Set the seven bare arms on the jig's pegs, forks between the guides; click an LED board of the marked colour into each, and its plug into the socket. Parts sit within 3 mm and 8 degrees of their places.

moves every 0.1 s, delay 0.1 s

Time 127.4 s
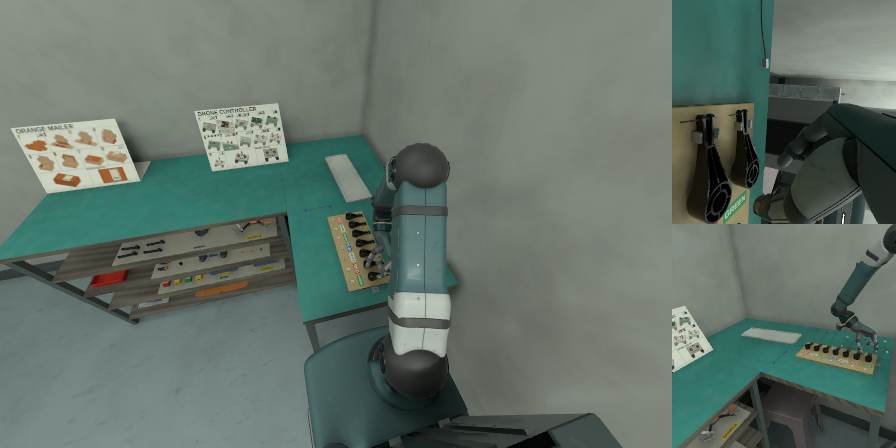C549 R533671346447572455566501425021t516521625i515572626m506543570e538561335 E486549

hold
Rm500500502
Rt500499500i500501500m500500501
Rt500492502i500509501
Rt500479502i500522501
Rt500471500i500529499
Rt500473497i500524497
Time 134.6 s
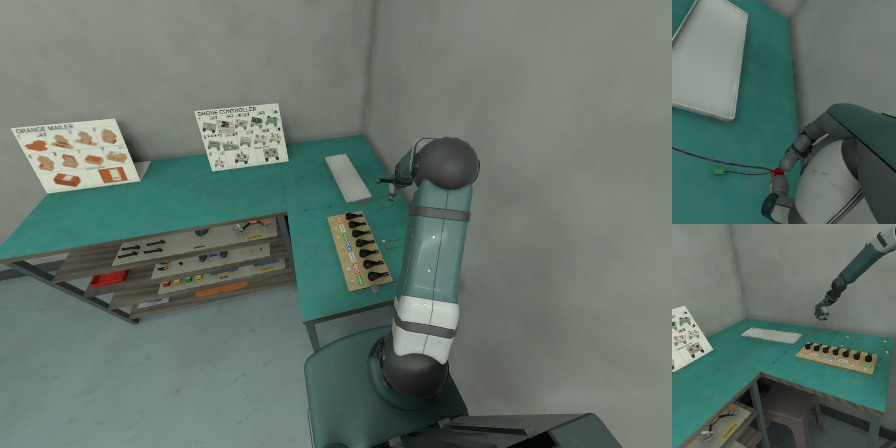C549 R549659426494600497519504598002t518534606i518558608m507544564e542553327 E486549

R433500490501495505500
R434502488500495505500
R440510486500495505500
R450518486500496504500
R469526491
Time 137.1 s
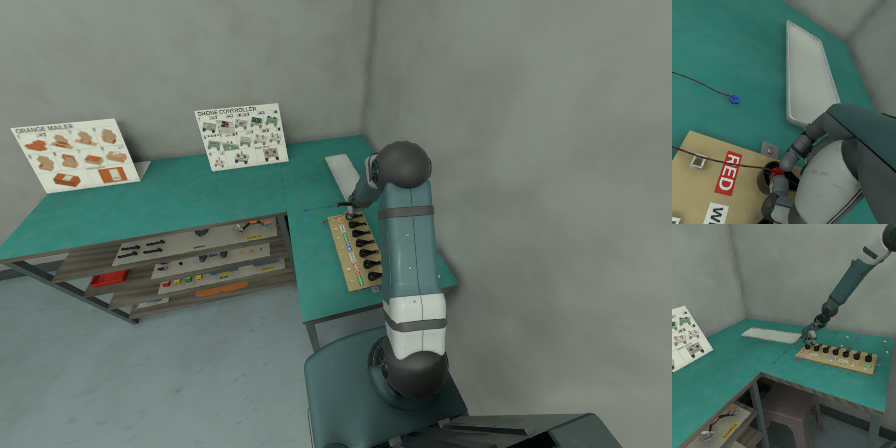C549 R514678417486599497509504600002t518534606i518558608m507544564e529559333 E486549

hold
hold
Rt500502499i501496498
Rt500501499i500498499
Rt500499500i500501500
Rt500497500i500503500
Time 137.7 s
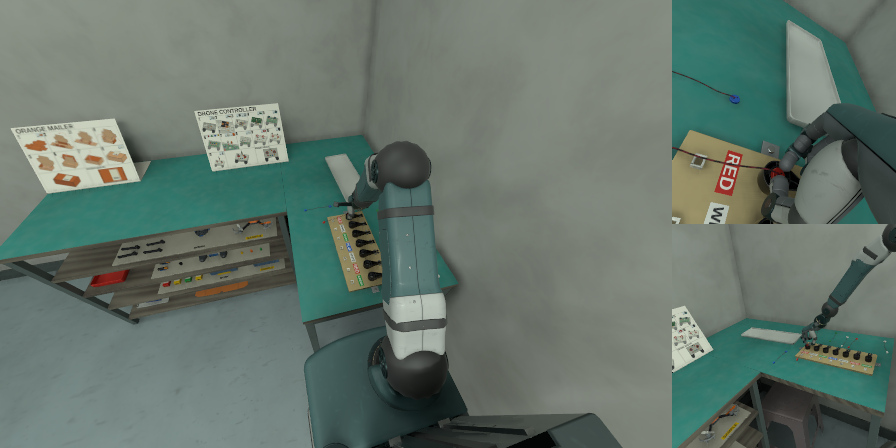C549 R514678417486599497509504600002t518534606i518557608m507544564e528559333 E486549

Rt500495500i499505500
Rt500497500i499506500m500499503
Rm500500506
Rm500500506
Rm500500506
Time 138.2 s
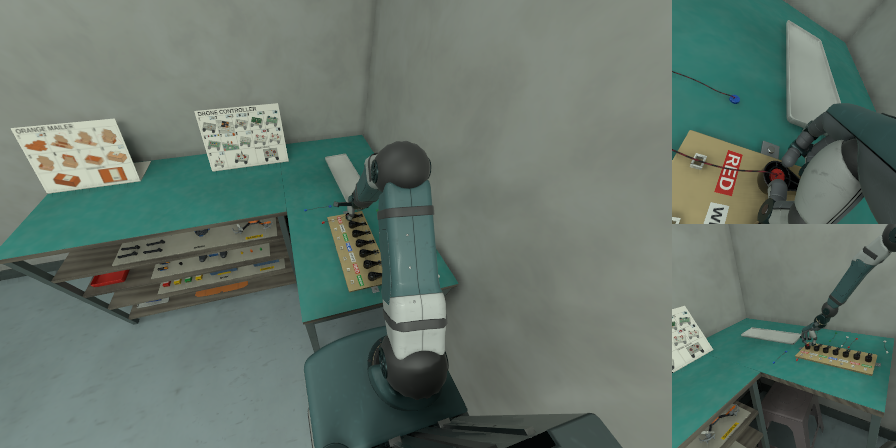C549 R514678417486599497509504600009t518530606i518564608m507544569e529559333 E486549

R500499500m500500504
R500497500m500500503
R500495500
R500493500
R500494500
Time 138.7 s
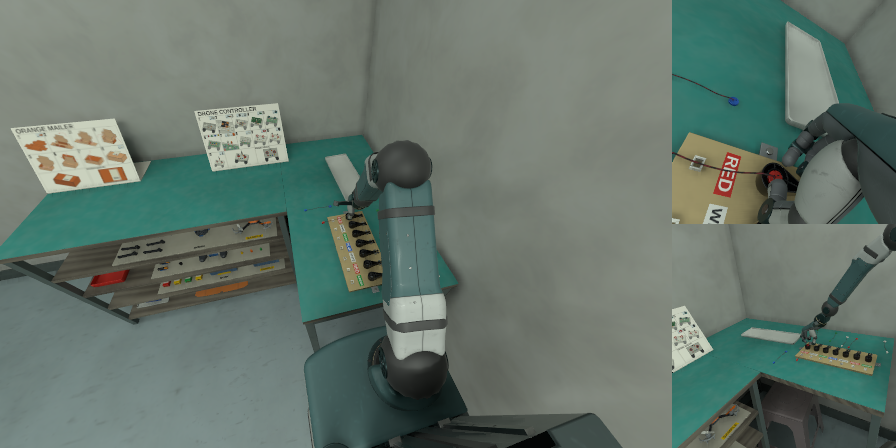C549 R514677417486599497509504600009t518530606i517564608m507544574e529558332 E486549

hold
hold
R499501500501494496500t500502500i501497499
R499501501501488492500t500505500i501495499
R499502501500485490500i501495500
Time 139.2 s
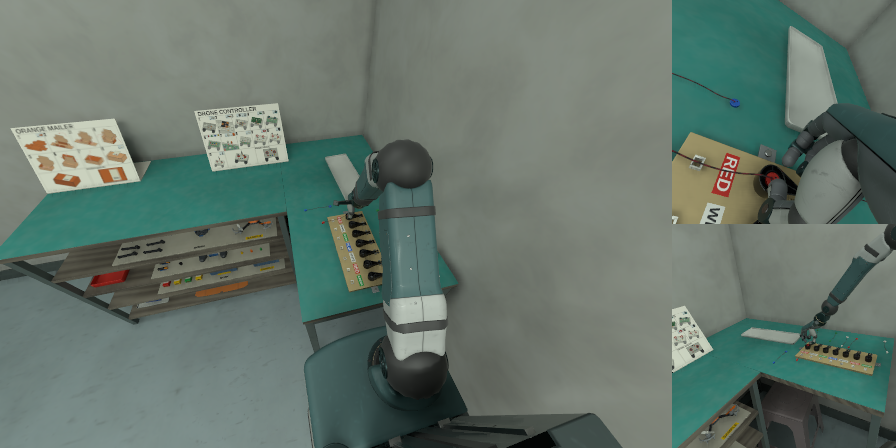C549 R514676417491600497501503600006t518531606i518562608m507544574e528557332 E486549

R499502501500486491500i500495500
R499502500500492495500i500495500
R500501499500497498500i500495500
Rt500497500i501495500
R500501500i501495500
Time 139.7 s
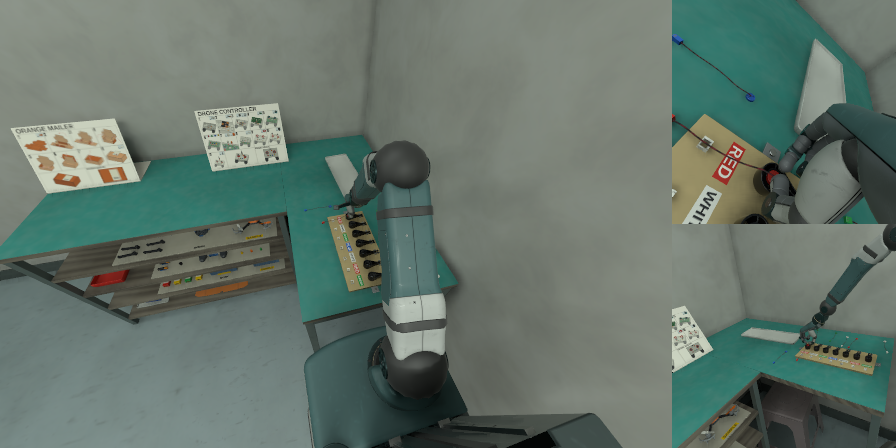C549 R514677417501600496488504599000t518535606i519555608m507544574e528558332 E486549

Rt500502499i500498499
R500501500t501512495i502492494m500500498
R500501500t500504500i500499500m500500501
R500502500t500503501
R500504500t499501502
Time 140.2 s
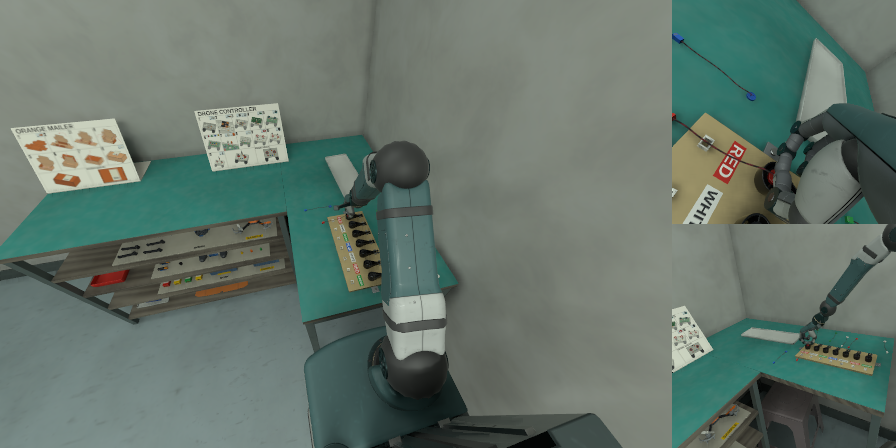C549 R514677418501600496488504599000t518538606i520551607m507544574e528559333 E486549

R500506500t500503501
R500507500t500504500
R500508500t501505497i501495497m500500499
R500511500t502514491i503487491m500500497
R501513500t504521485i505480485
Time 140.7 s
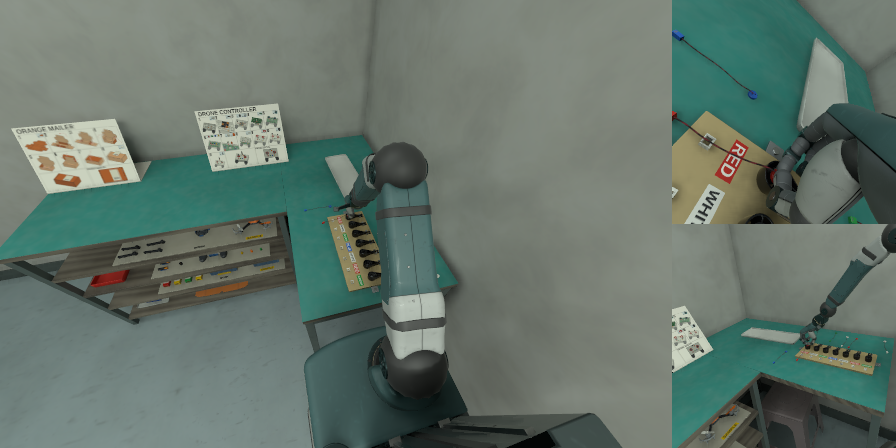C549 R513679418500600497488503599000t518541604i520550606m507544573e527560334 E486549

R501513499t504522485i505480485m500500497
Rm500500497
Rm500500497
Rm500500497
Rm500500497
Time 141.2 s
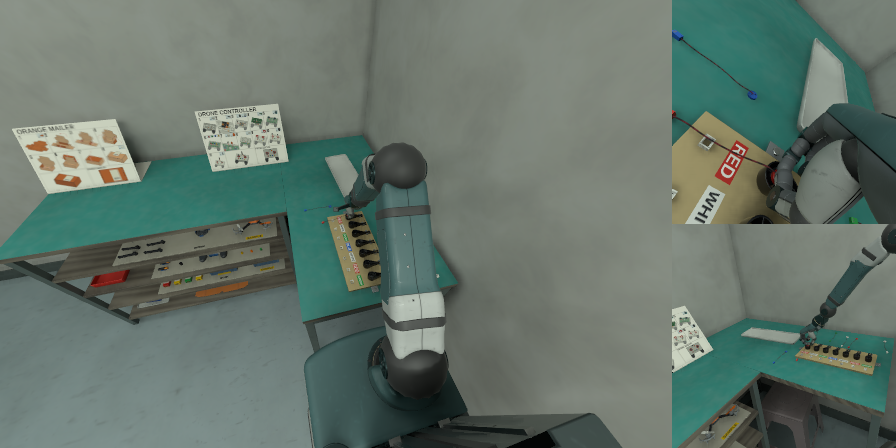C549 R513679419500600497488503599000t518541604i520550606m507544568e527560335 E486549

R501515499m500500497
R501517499m500500497
Rm500500497
Rm500500497
Rm500501498
hold
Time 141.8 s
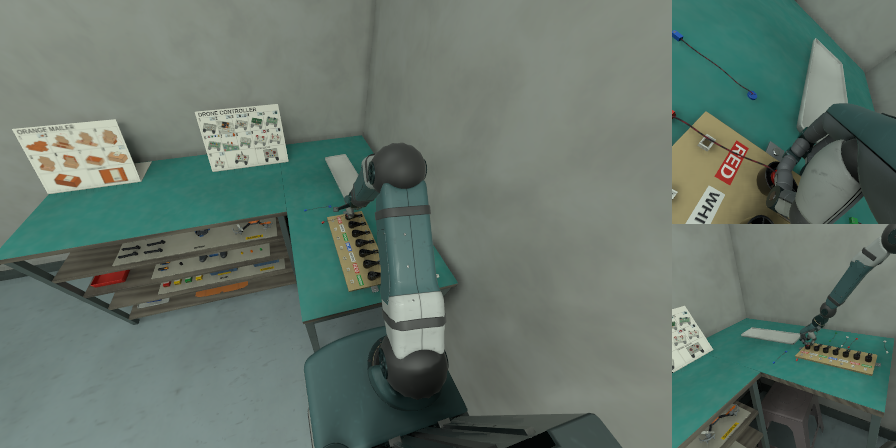C549 R513679419500600498488502599000t517541604i520550606m507544564e527560335 E486549

R501518499
R501520499
R501522498
hold
hold
R501524499
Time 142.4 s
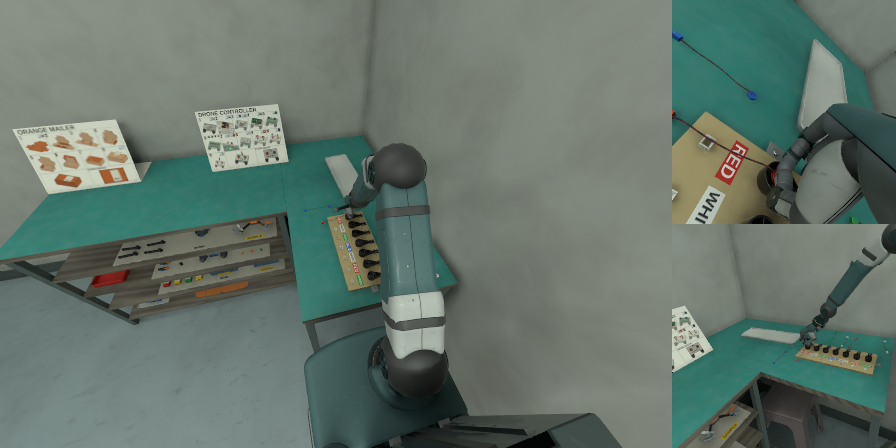C549 R513679419500600498488502599000t517541604i520550605m507545563e527560335 E486549

R501525499
hold
R501525498
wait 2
R501521498t504520488i504483488
R501516498t502509496i501495496m499500503
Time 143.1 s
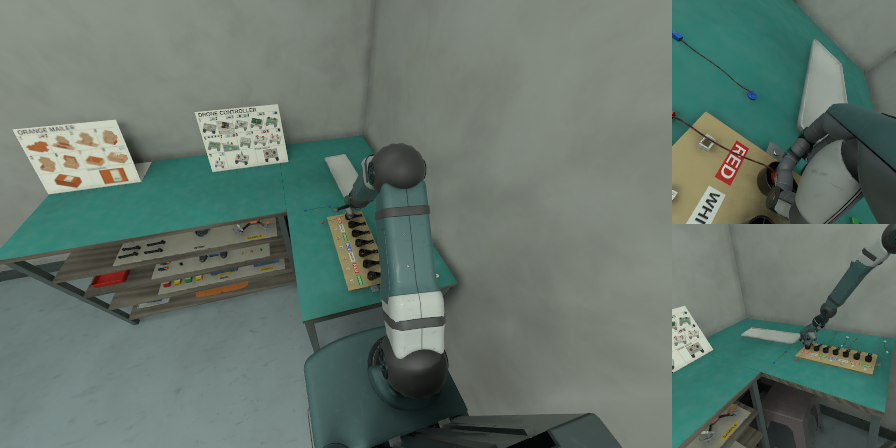C549 R513679420500600498488502599000t518540604i520550605m507545563e527561336 E486549

R501512498t501495502i499509501m499499506
R502507498t500489503i498514503m499499509
R502503499t500487504m500499508
R502500499t500486506i497510504
R502499499t501488505
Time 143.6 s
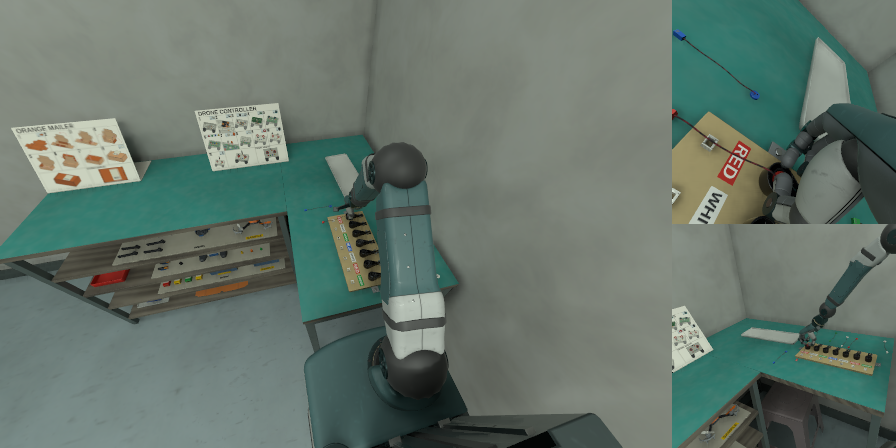C549 R513679418500600496488504599004t517534604i518562607m506544573e527560334 E486549

R502498499t501491504m500500501
R502499499
R501499500t500497501i500499500
R500496500t499500500
R499493500t499504499
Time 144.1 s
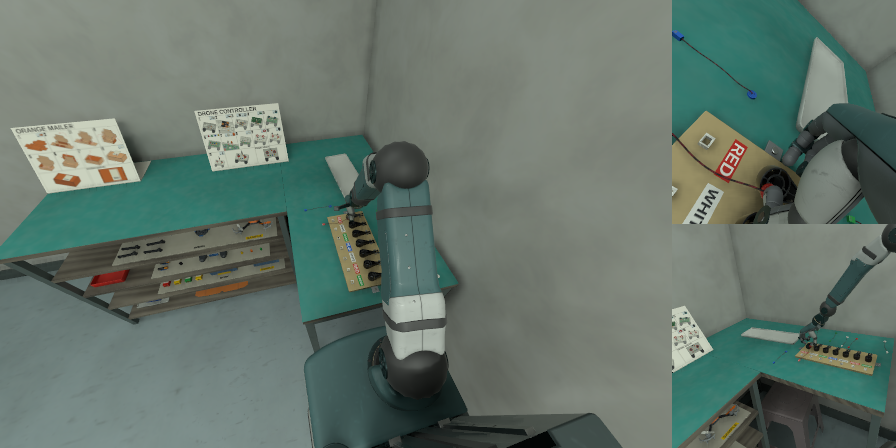C549 R514677417501600496488504599015t518523608i517565608m506544574e528559332 E486549

Rt500506498
R500498500
hold
hold
hold
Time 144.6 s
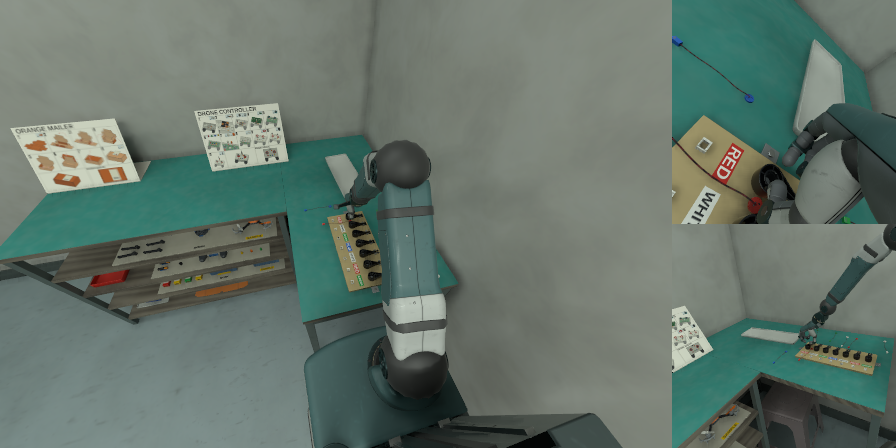C549 R514676418501600496488504599009t518529606i517564608m506544574e528558332 E486549

hold
hold
hold
hold
hold
